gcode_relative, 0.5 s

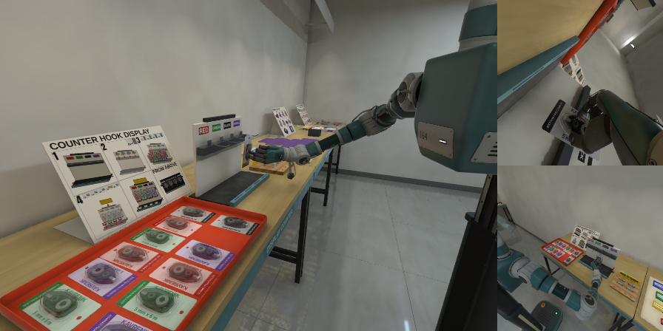R 568 -438 144, 97 -24 8, 24 97 1, 22, tips 15 22 124, 15 72 125, 6 45 62, -10 43 56, -22 42 51. Base. Camera 400 586 400, 16 -94 -28, -98 -18 2

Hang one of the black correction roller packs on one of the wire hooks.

G91 G1 X43.8 Y-11.0 Z-0.7 A0.0 B0.0 C0.0 S7.0
